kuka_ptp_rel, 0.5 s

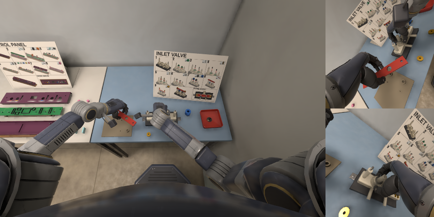R joints -19 11 -28 72 -25 -55 60, 451 39 73, 2 8 -100, 100 -3 2, 28, tips 14 24 124, 23 69 125, 5 65 124, -11 43 56, -22 42 51. L joints -94 -49 64 99 50 -40 -9, 419 218 142, 0 0 -100, -83 56 0, 22, tips 14 -26 124, 24 -63 125, 6 -63 125, -10 -43 56, -22 -42 51. Torso joints 775. Base. Head 0 62. Camera 97 2 817, 47 0 -88, 0 -100 0

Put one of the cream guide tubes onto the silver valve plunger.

R: GRIP(44.0)
R: SET_thumb({thumb_x -0.2, thumb_y -5.1, thumb_z 0.0})
R: SET_index({index_x 0.0, index_y 5.3, index_z -0.1})
R: SET_middle({middle_x 0.9, middle_y 9.2, middle_z 0.3})
R: SET_ring({ring_x 0.3, ring_y -1.9, ring_z 7.4})
R: SET_little({little_x 0.1, little_y -0.9, little_z 6.6})
L: GRIP(7.6)
